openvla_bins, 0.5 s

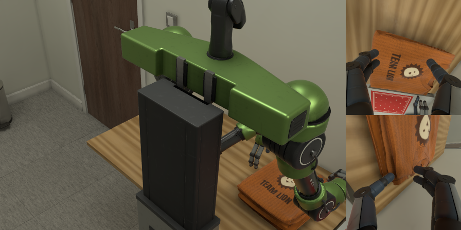R 661 287 1702, -49 22 84, -44 -90 -2, 39, tips 0 -28 145, 12 29 146, -12 28 146. L 365 174 1731, 0 81 58, 63 -45 63, 100, tips 0 59 146, 12 -58 147, -12 -58 146. Base. Camera 2109, 0 -82 -58

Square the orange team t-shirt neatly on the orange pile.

123 131 141 117 134 119 81 128 123 130 128 131 129 128 131 129 128 128 128 128 128 128 203 128 128 128 128 128 128 128 128 128 128 128 128
